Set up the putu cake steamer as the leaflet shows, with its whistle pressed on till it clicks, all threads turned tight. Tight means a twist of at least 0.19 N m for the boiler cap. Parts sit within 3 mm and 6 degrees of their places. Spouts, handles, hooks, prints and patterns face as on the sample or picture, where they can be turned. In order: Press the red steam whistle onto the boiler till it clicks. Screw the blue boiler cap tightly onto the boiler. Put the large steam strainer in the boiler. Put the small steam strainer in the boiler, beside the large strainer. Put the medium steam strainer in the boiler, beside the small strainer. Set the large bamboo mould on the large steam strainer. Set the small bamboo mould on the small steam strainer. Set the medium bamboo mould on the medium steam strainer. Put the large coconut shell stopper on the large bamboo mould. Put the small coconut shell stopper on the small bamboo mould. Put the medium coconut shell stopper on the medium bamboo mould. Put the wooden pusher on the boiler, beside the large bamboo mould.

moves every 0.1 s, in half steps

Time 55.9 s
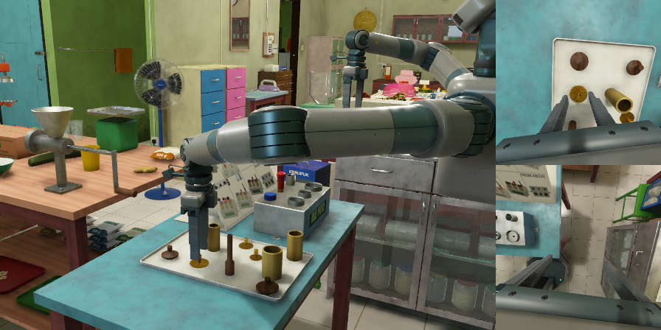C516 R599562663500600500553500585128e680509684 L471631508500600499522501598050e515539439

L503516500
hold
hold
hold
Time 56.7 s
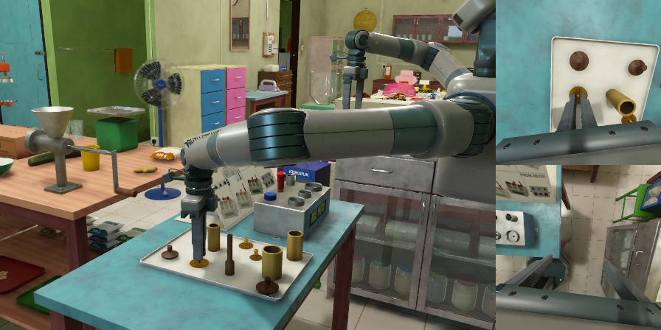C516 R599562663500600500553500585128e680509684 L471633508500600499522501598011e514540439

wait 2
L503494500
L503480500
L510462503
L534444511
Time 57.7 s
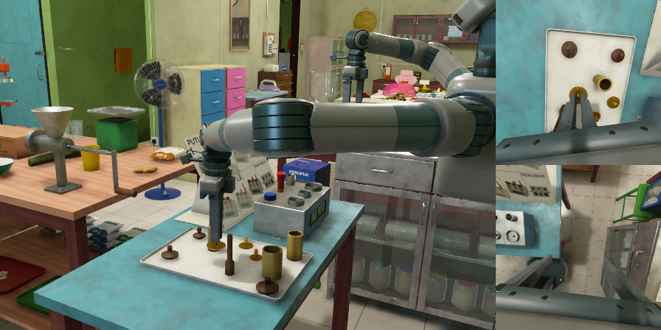C516 R599562663500600500553500585128e680509684 L484621512499600500521501598011e516534436

L622454549
L620454559500496497500
L613454569e483472549
L607452582e477464568
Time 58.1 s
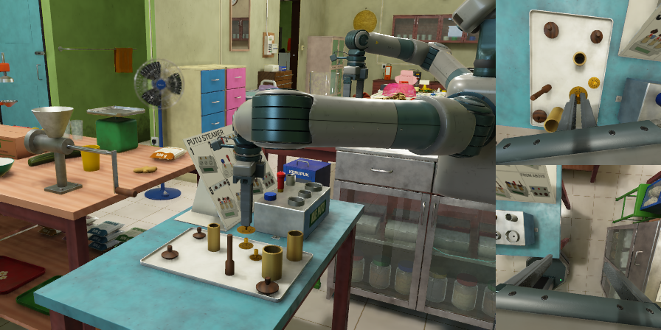C516 R599562663500600500553500585128e680509684 L501615520500600500520500598011e515531439

L599452588500498500500
L594452594
L588452599500498500500
L583452603502498499500
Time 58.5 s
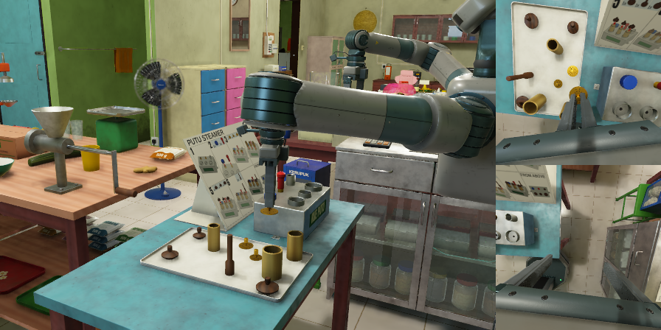C516 R599562663500600500553500585128e680509684 L516607535499600499519501598011e511525454

L580454605502496499500e485464621
L578454607e492460626
L575454609e499458632
L572454611500498500500
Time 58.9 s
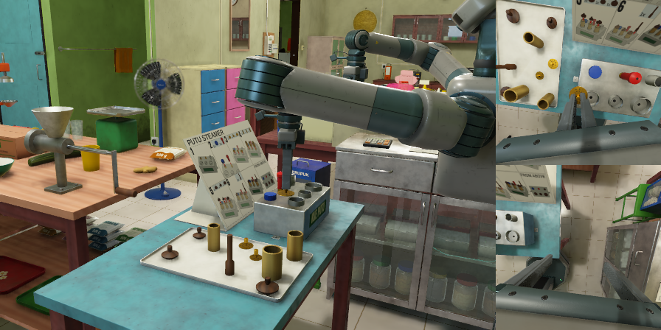C516 R599562663500600500553500585128e680509684 L531599555500600499517501599011e509518474

L570456613
L571460614502498499500
L573466613502498499500e525476633
L573478616e529484632
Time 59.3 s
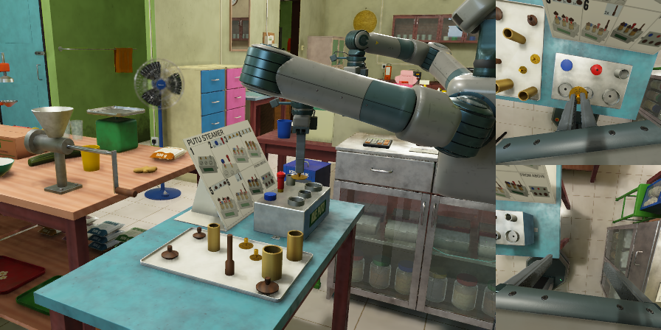C516 R599562663500600500553500585128e680509684 L541593571500600499516501599011e511513496

L571494614503498500500e535494633
L566524604e534512621
L556552588503498500500
L538566559
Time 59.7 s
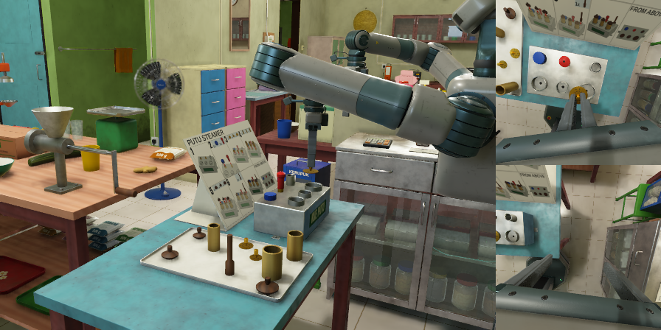C516 R599562663500600500553500585128e680509684 L553595592500600499515501599011e517513517

L523564533502498499500
L510542513
hold
L502506499
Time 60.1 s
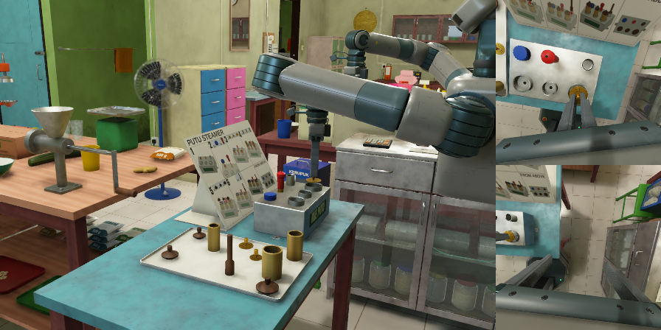C516 R599562663500600500553500585128e680509684 L556603596500600500514500599011e518518522

hold
hold
hold
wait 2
L501498494
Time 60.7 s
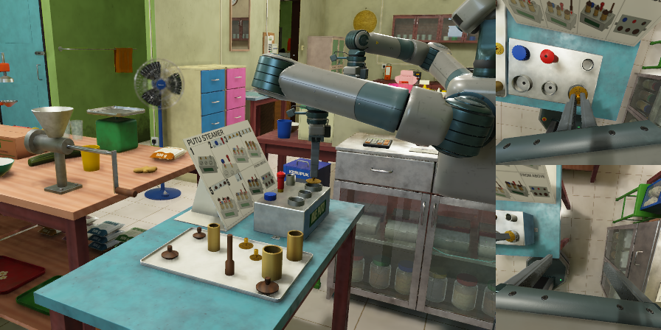C516 R599562663500600500553500585128e680509684 L556604596500600500514500599011e518519522

hold
hold
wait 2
L502504496
L502510496
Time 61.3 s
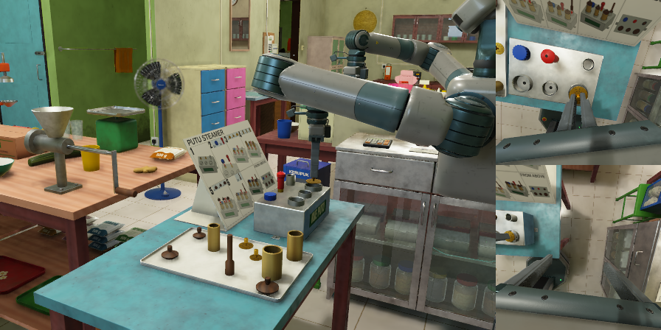C516 R599562663500600500553500585128e680509684 L556604596500600500514500599011e518519522

L502518496
L502520496
L502524496
L500526497
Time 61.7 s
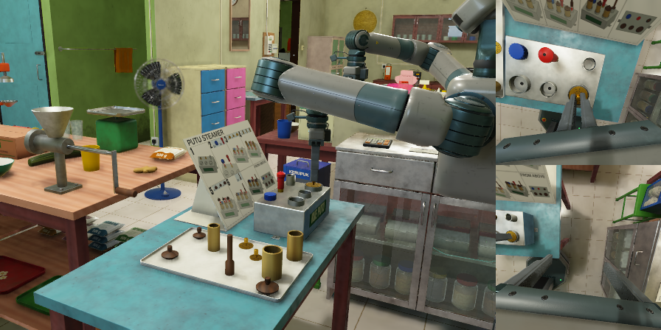C516 R599562663500600500553500585128e680509684 L556608596500600500514500599011e517521522

L500520497
hold
hold
hold
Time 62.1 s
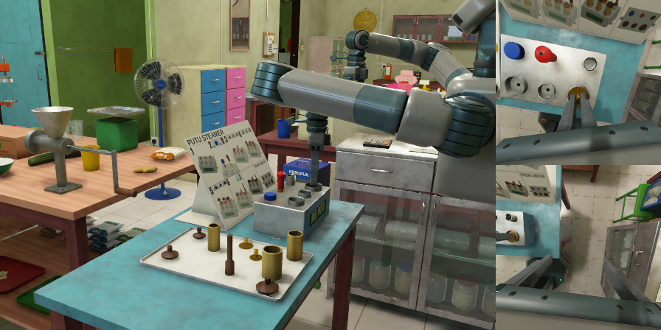C516 R599562663500600500553500585128e680509684 L556610596500600500514500599011e517523523

L500498497500500500519
hold
hold
hold
L502494496
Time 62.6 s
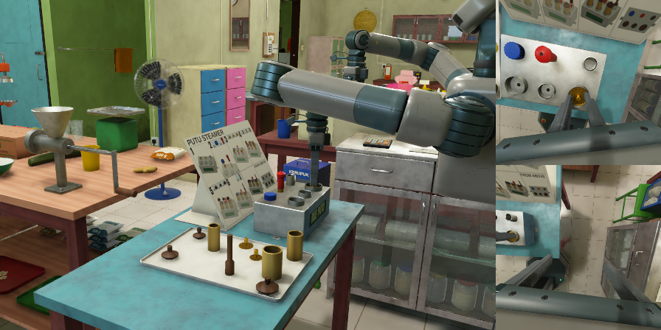C516 R599562663500600500553500585128e680509684 L556610596500600500514500599030e517523523

L498476491
L490456480
L471454449e484468444
L449462415501502502500
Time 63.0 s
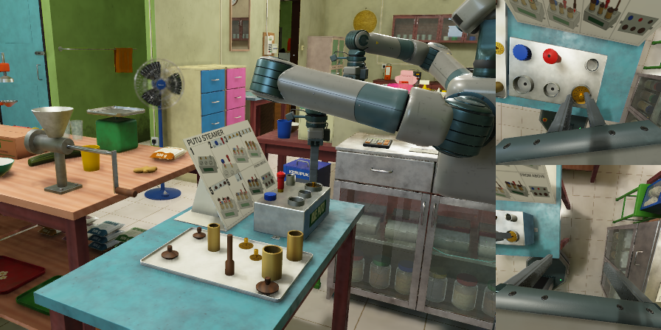C516 R599562663500600500553500585128e680509684 L554605593500600500514500599030e516520519

L434480389
L427494377500504500500
L424502374
L424506374e477510360
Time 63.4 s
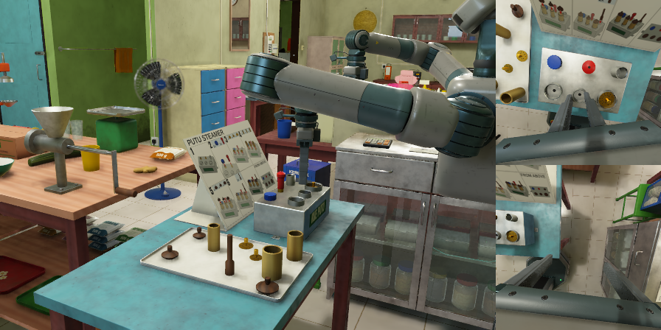C516 R599562663500600500553500585128e680509684 L543603575500600501516499599030e510519497

L426506375498504501500e485510360
L426506375e493512361
L427508374497504500500e499516356
L424512374499504498500e509520361
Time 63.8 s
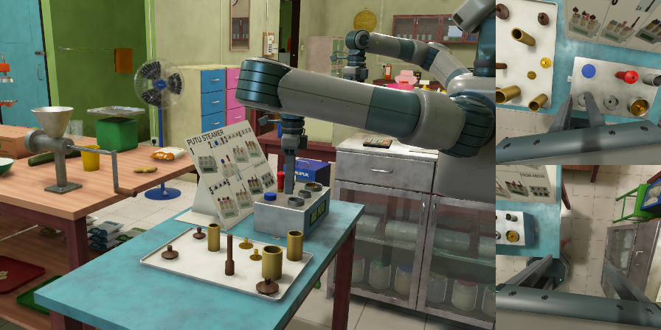C516 R599562663500600500553500585128e680509684 L532604557500600500517500598030e509520474

L426518375
L427524377500504500500
L428534379
L432548383498504501500e528536389
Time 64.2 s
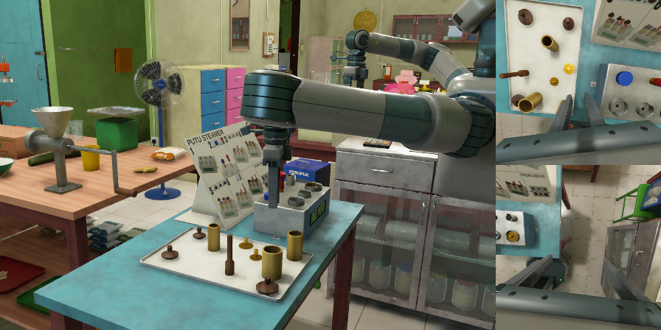C516 R599562663500600500553500585128e680509684 L518608534501600501520499598030e512525450

L438570394
L448586411
L464590437498502501500
L479582460
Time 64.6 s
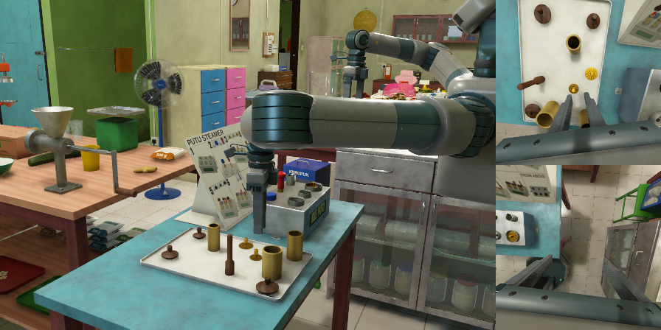C516 R599562663500600500553500585128e680509684 L509621519501600500521500598030e516533437

L491554482
hold
L500508497
hold
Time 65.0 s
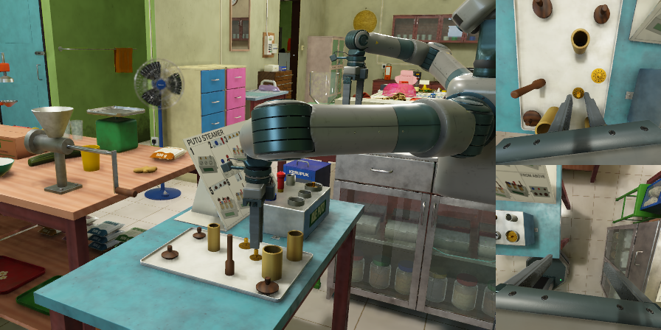C516 R599562663500600500553500585128e680509684 L507628517500600500522500598030e516536436

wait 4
L501498502
hold
hold
L503498500
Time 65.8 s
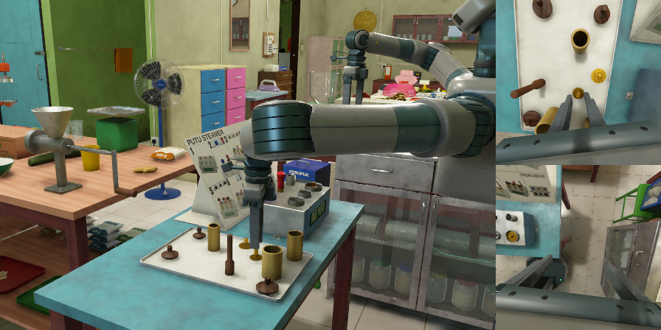C516 R599562663500600500553500585128e680509684 L507628517500600500522500598030e516536436

hold
hold
L502508499
L502518499
L503526498
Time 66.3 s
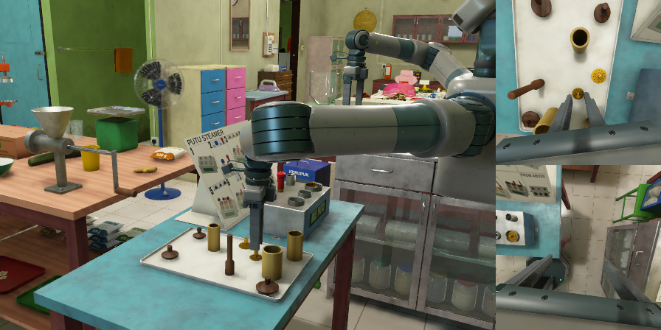C516 R599562663500600500553500585128e680509684 L507630517500600499522500598030e516537436

L502526499
L502518499
hold
hold
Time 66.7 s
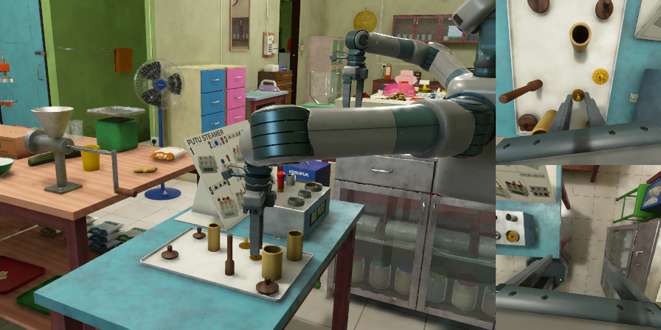C516 R599562663500600500553500585128e680509684 L507633517500600500522500598030e515538437

hold
hold
L502498499500500500478
hold
hold
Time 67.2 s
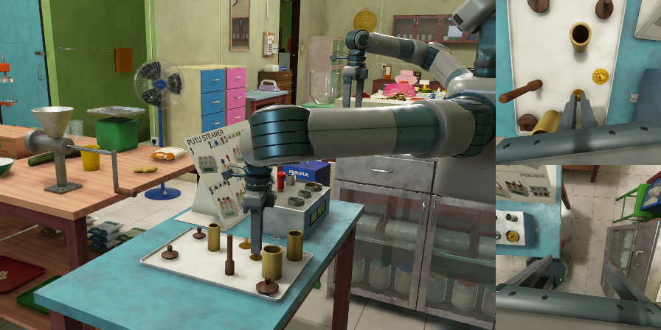C516 R599562663500600500553500585128e680509684 L508633517500600499522500598010e515538437

hold
L503488500
L503470500e500482503
L509444511
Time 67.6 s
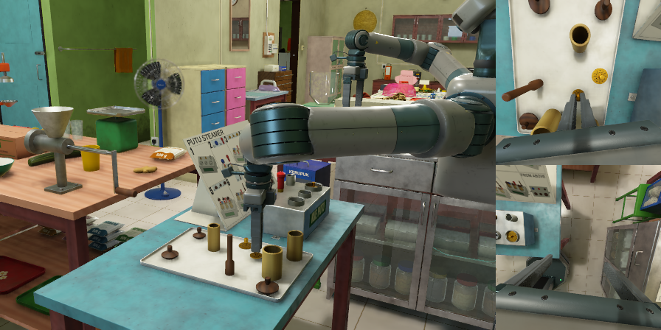C516 R599562663500600500553500585128e680509684 L508631517500600499522501598010e516538437

L518418526
L533404548
L547402570500498500500
L558410587e477448584
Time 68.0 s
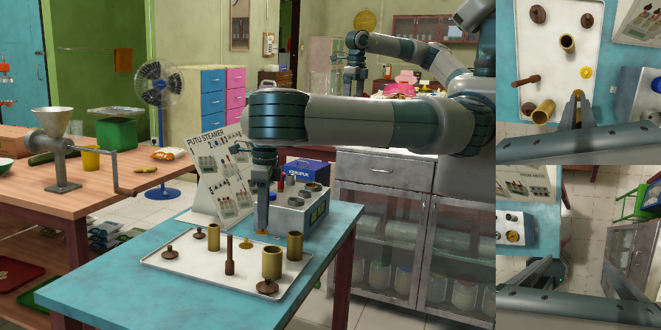C516 R599562663500600500553500585128e680509684 L513616525500600500521500598010e514531441

L566418598500496500500e475446598
L571428604e476450610
L574434607e481454622
L576442611500498500500e486454628
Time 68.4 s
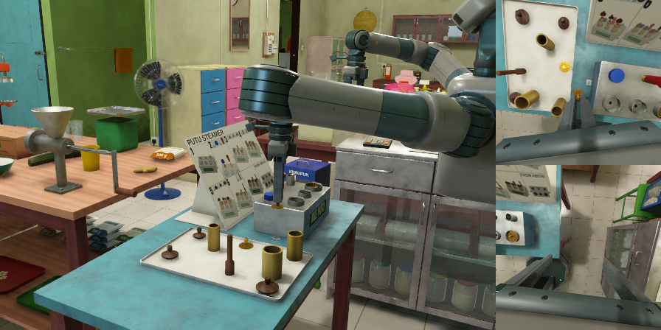C516 R599562663500600500553500585128e680509684 L524605543500600499519501598010e510522458

L577448612e491458631
L577454615502496499500e499462635
L580462615
L579476614
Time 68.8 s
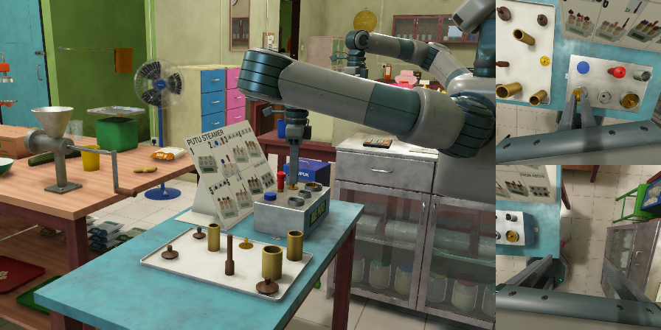C516 R599562663500600500553500585128e680509684 L536597562500600499518501598010e510516480

L575498612502498499500
L564522592
L544540562e510518584
L526542533e504520548
